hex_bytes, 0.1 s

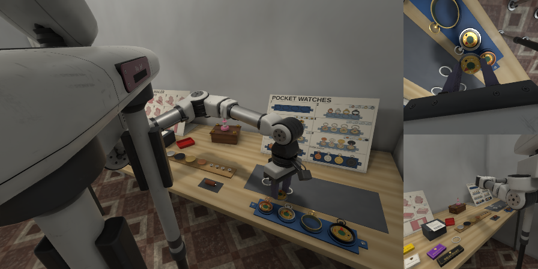R 206 469 459, -1 100 0, -88 0 -48, 39. Base. Camera 548, -5 45 89, 99 11 0

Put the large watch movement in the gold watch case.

92C7B682B800800800AD6800800800
